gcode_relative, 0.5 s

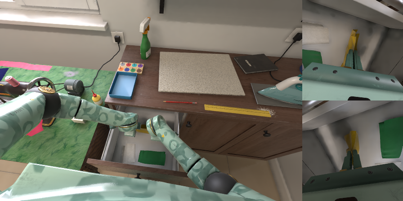R 409 17 671, 27 0 -96, -96 0 -27, 6. L 416 146 671, 30 2 -96, 96 1 30, 2. Base. Head 8 56. Camera 127 10 1389, 55 8 -83, 14 -99 0

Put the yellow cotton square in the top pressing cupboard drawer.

T1 G91 G1 X-10.0 Y-0.6 Z-8.3 A-0.2 B1.3 C0.1 S7.2
T2 G91 G1 X-9.1 Y0.0 Z-8.9 A0.2 B1.3 C0.2 S1.0
